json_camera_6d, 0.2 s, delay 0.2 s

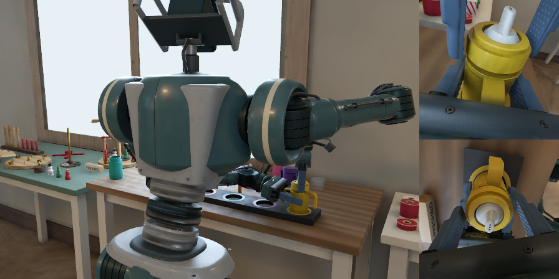R 294 147 1178, 0 98 19, -17 19 -97, 68. L 299 192 1183, 84 30 -46, -52 18 -84, 56. Base. Camera 483, 0 -98 -19
{"right": {"position": [0.294, 0.147, 1.178], "rotation": [0.985, 0.037, -0.171, -0.175, 0.190, -0.966], "gripper": 0.068}, "left": {"position": [0.299, 0.192, 1.183], "rotation": [0.168, -0.938, -0.304, -0.519, 0.178, -0.836], "gripper": 0.056}, "base": [0.000, 0.000, 0.000]}

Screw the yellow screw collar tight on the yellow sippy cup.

{"right": {"position": [0.293, 0.146, 1.178], "rotation": [0.990, -0.024, 0.136, 0.138, 0.192, -0.972], "gripper": 0.054}, "left": {"position": [0.299, 0.192, 1.183], "rotation": [0.169, -0.937, -0.306, -0.521, 0.179, -0.835], "gripper": 0.046}, "base": [0.000, 0.000, 0.000]}
